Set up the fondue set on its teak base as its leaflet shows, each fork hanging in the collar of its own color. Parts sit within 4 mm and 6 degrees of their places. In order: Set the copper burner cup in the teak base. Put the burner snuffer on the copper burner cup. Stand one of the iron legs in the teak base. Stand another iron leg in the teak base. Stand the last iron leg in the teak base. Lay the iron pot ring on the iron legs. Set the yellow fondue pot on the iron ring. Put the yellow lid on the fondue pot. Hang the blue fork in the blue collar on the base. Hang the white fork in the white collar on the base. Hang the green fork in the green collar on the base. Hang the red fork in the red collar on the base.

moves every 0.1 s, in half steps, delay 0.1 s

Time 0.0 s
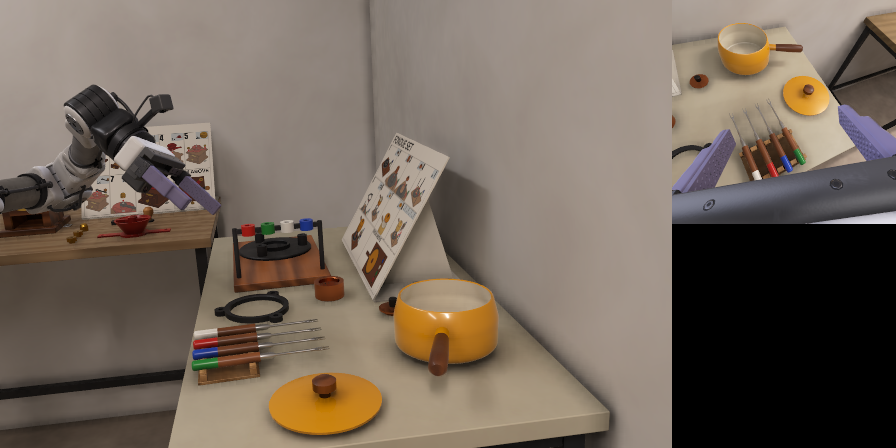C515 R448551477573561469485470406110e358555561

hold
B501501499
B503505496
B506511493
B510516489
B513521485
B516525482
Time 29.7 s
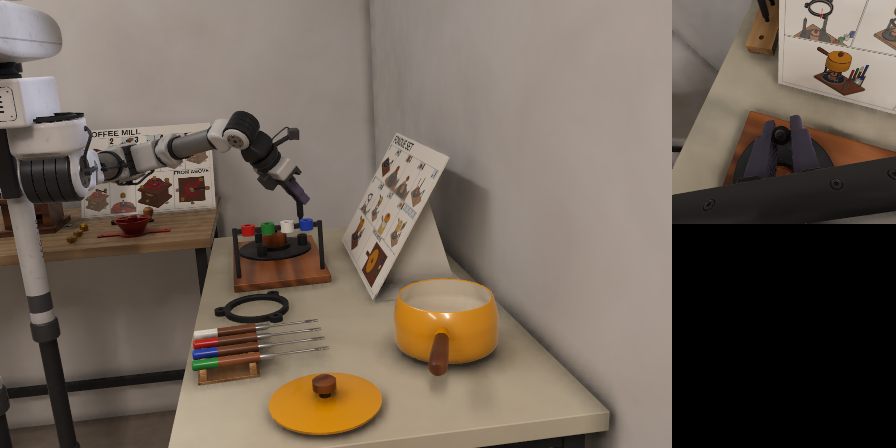C515 R476580611550577539561500421015e367555627

R500512500
R500522500
R500526500
R500522500
R500522500
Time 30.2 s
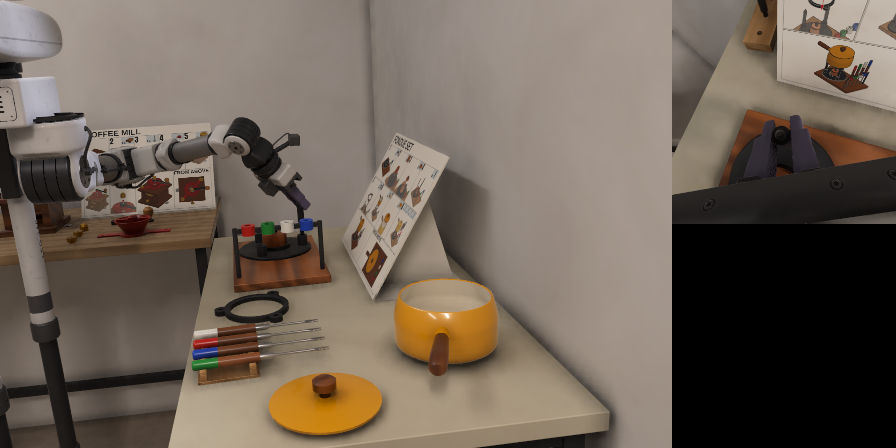C515 R476584611550577538561500421015e366557627

R500522500
R500522500
R499518499
R499510499
R500504500499500501500
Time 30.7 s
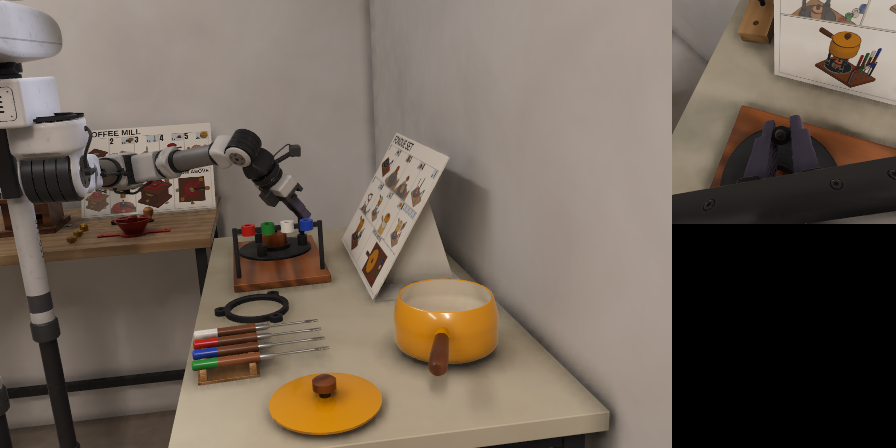C515 R476590611550577539561500421015e365560626

hold
hold
R500502500500500500515
hold
hold
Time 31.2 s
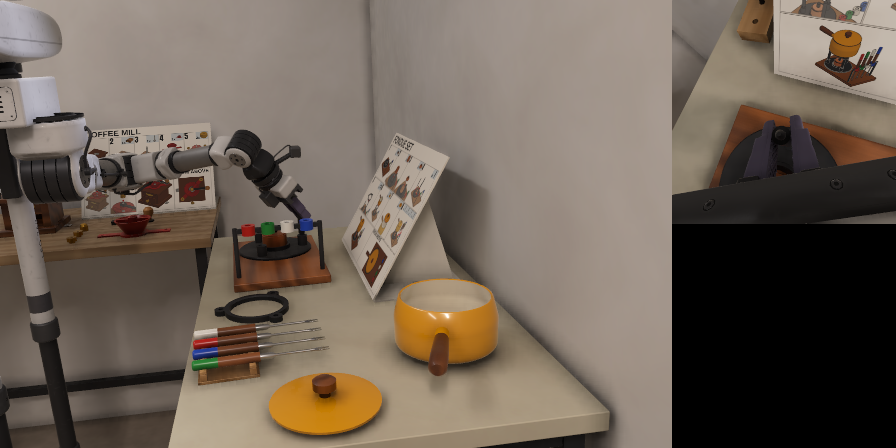C515 R476590611550578538561500421023e366560626

hold
R499496499
R490478493
R484456488500502500506
R497442500500510500500
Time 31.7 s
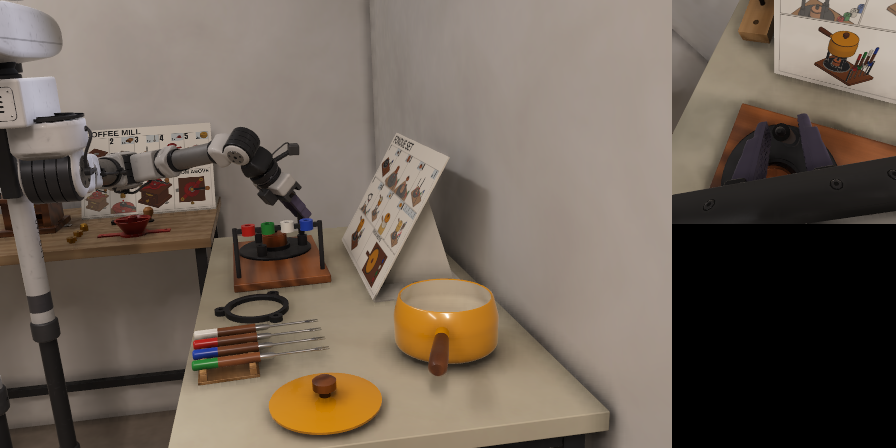C515 R474586610550578538561499421036e365558627

R518440519500518500500
R546452544500528500500
R567466561500536500500
R575478570500538500500
R578486573500538500500
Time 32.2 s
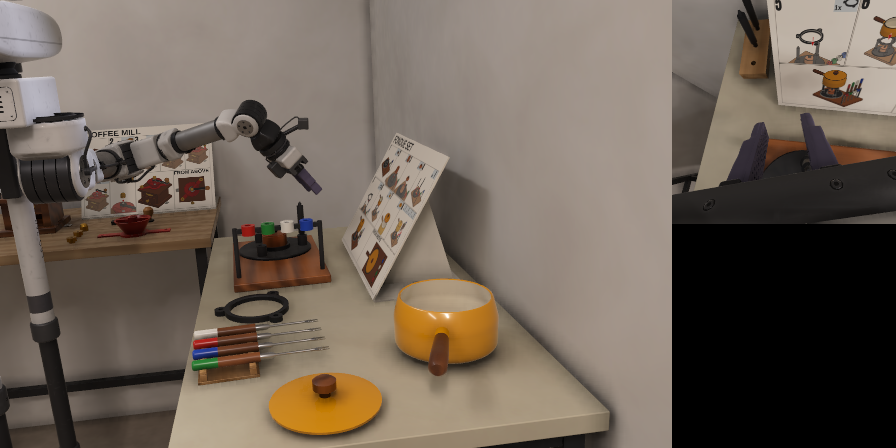C515 R487574622558578523538500407036e367553627

R578494573500538500500
R578498573500540500500
R578506573500540500500
R576516571500538497500
R575526570500538497500
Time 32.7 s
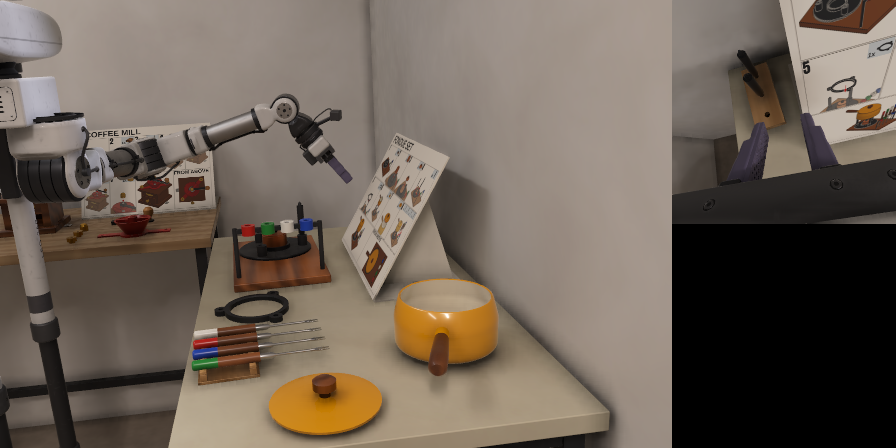C515 R507575641563578501503499400036e384553625

R568534565500536500500
R555534550500530500500
R538528536501522499500
R520516519
hold
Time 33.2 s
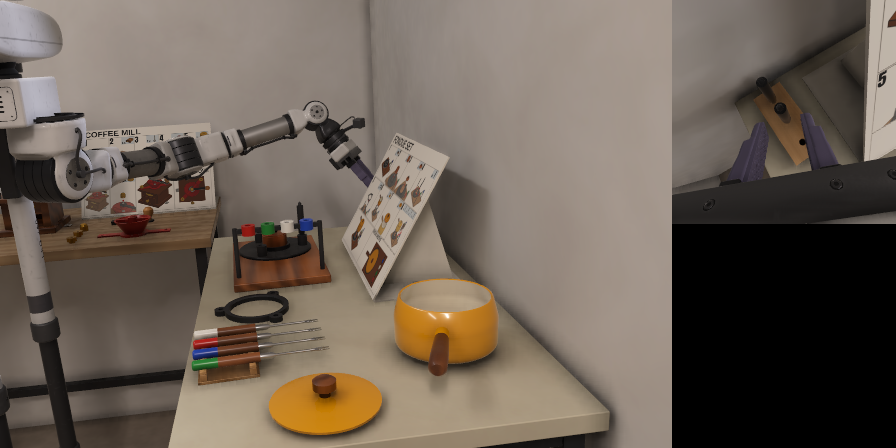C515 R520582653562577486479499402036e405552618

R501502501501500501500
hold
hold
R513518496
R524536494
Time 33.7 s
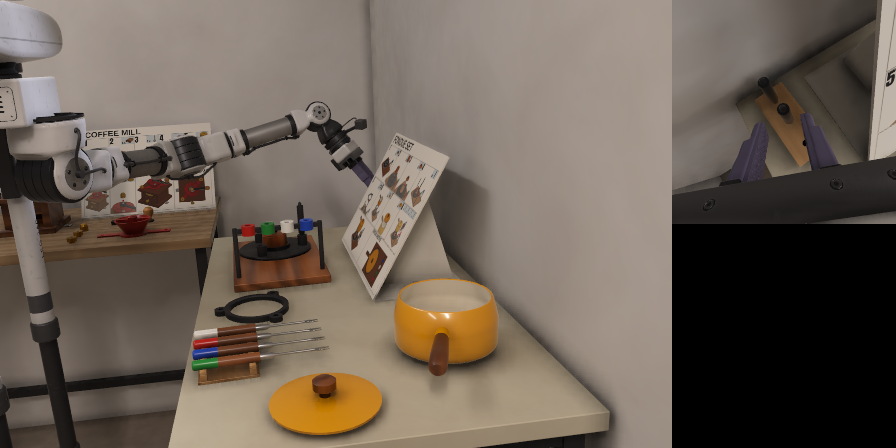C515 R520583653561578486479499402036e406552618

R533548491
R531548493
R526540493501500499500
R520528495
R511514498
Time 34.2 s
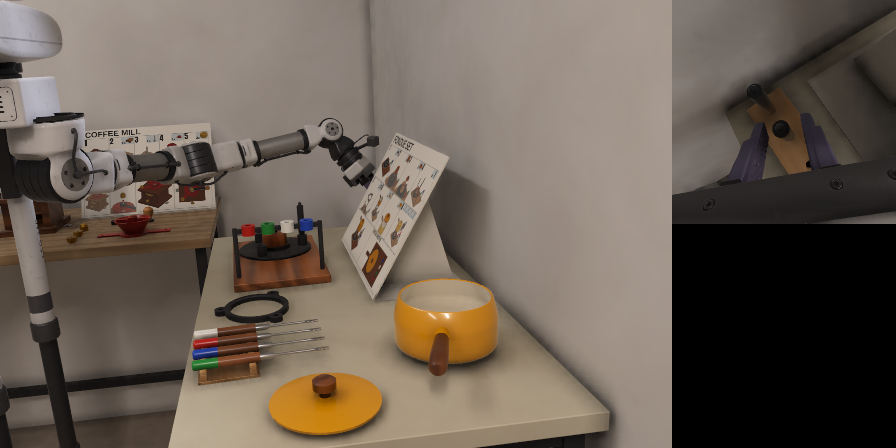C515 R528595651561578486479500402036e414555613

hold
hold
R500500500500500500471
hold
hold
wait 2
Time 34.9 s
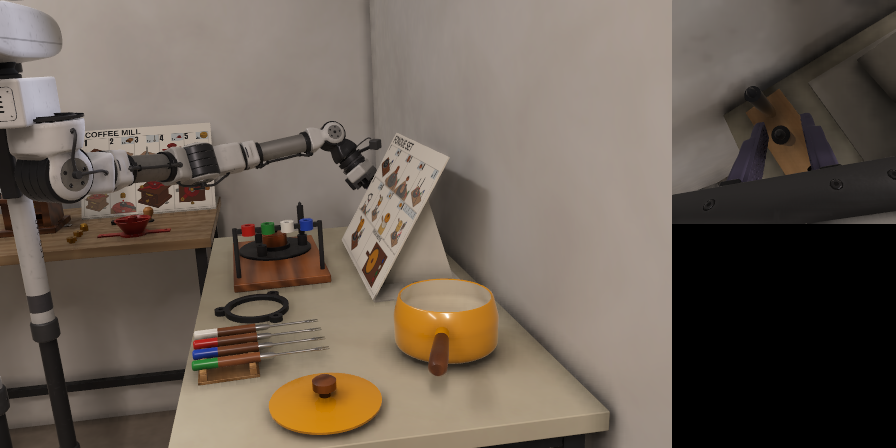C515 R528595651561578487479500402026e415555613

hold
hold
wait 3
R500478500
R497456500
R485444495500496500500
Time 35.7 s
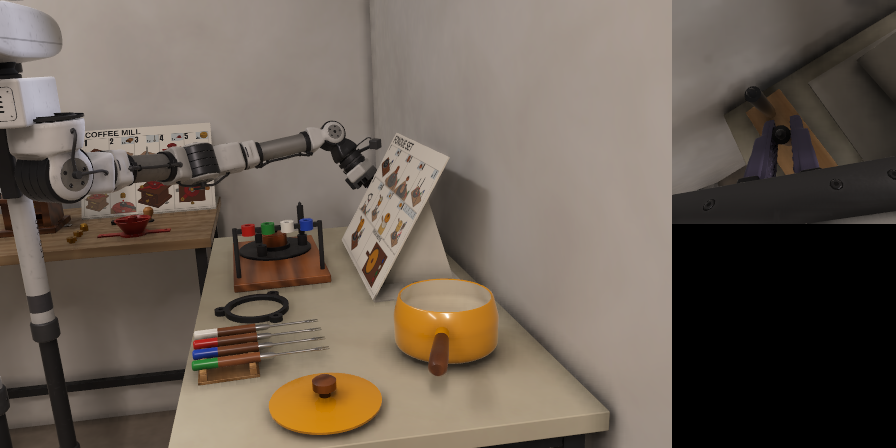C515 R529593651561578487479500402015e414553613

R468448489500490500500
R446468482500482500500
R427486474500476500500
R415496467497474500500e385526538
R410498464497472500500e390524528
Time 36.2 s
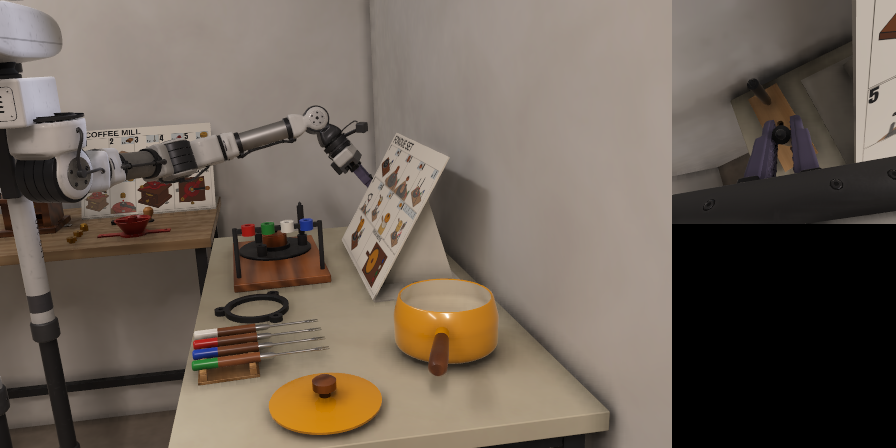C515 R516583646563578497494501400015e390555624

R407498464500472500500
R405496462500472500500
R404496463499470501500
R404498463499470501500
R405498465499470501500
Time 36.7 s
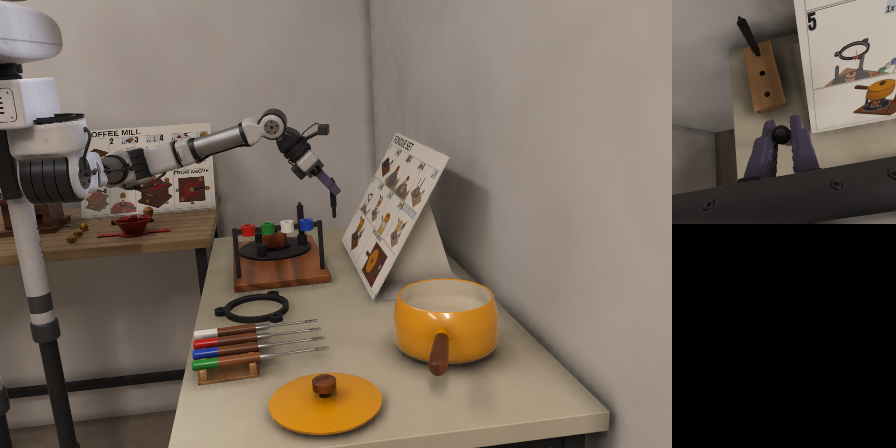C515 R493582638562577512518500402015e368558627

R405496465499470501500
R404496466500470500500
R402496465500470500500
R404496466499470501500
R407496466499470501500
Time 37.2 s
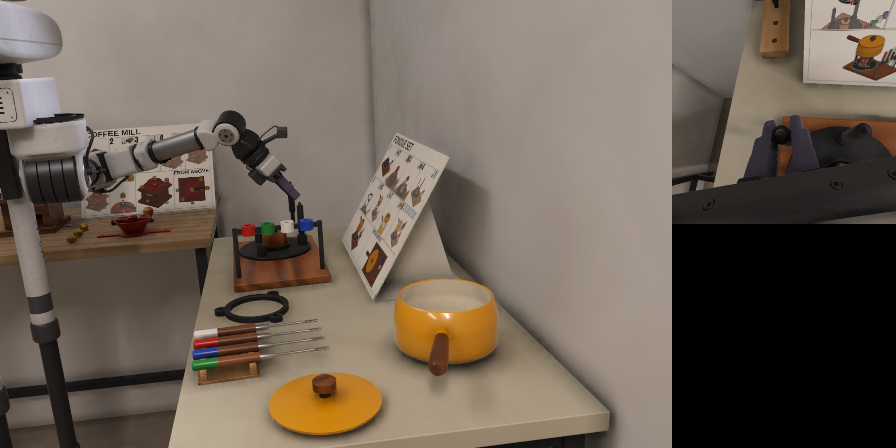C515 R467581628557577528544500410015e347558625

R422498471500474500500
R444498481500482500500
R468498492499490501500
R487500498
hold
